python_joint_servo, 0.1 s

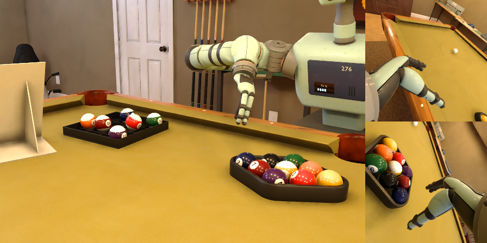R joints 94 57 -59 110 80 -80 56, 610 -74 136, 26 -10 -96, 75 65 14, 81, tips 13 -11 103, 18 88 105, 3 90 106. L joints -38 43 111 141 135 -104 139, 244 473 272, 80 -38 -47, -22 -91 35, 81, tips 13 10 103, 18 -89 104, 3 -89 105. Torso joints 111. Base. Camera 1389 412 379, -73 -63 -27, -66 75 0
right.servo_j([1.649, 1.001, -1.031, 1.917, 1.388, -1.400, 0.977])
right.gripper.move(0.081)
right.move_thumb(0.013, -0.011, 0.103)
right.move_index(0.018, 0.088, 0.105)
right.move_middle(0.003, 0.090, 0.106)
left.servo_j([-0.670, 0.749, 1.946, 2.462, 2.348, -1.810, 2.427])
left.gripper.move(0.081)
left.move_thumb(0.013, 0.010, 0.103)
left.move_index(0.018, -0.089, 0.104)
left.move_middle(0.003, -0.089, 0.105)
torso.move(0.111)
base.move(0.000, 0.000, 0.000)

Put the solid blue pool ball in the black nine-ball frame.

right.servo_j([1.616, 1.156, -0.953, 2.048, 1.526, -1.326, 0.838])
right.move_thumb(0.013, -0.011, 0.104)
right.move_index(0.018, 0.089, 0.104)
right.move_middle(0.003, 0.090, 0.105)
